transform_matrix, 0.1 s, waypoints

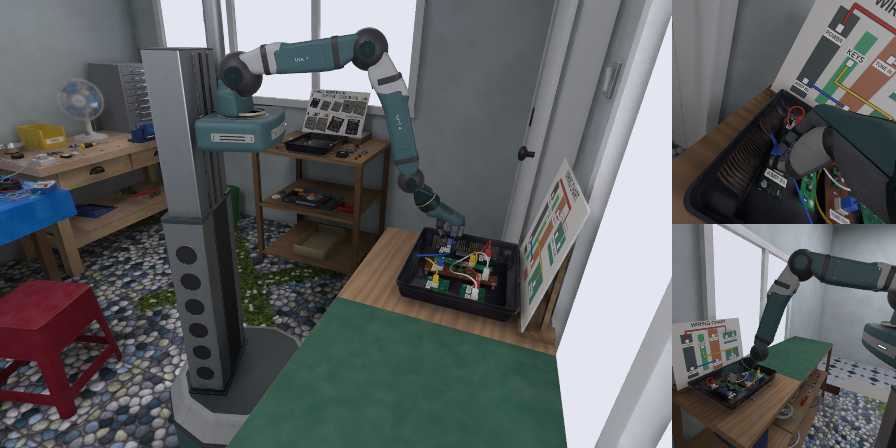R 670 -20 830, 14 20 -97, 94 -35 6, 1, tips 16 35 124, 16 58 125, 6 45 63. Base. Camera 376 -1080 1358, -4 91 -42, 100 6 2
matrix: 0.327 0.935 0.136 0.670 0.915 -0.349 0.200 -0.020 0.235 0.059 -0.970 0.830; gripper: 0.001; thumb: 0.016 0.035 0.124; index: 0.016 0.058 0.125; middle: 0.006 0.045 0.063
base: 0.000 0.000 0.000

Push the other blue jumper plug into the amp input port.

matrix: 0.340 0.930 0.141 0.667 0.911 -0.363 0.197 -0.027 0.234 0.061 -0.970 0.832; thumb: 0.017 0.048 0.120; index: 0.018 0.046 0.121
base: 0.000 0.000 -0.001
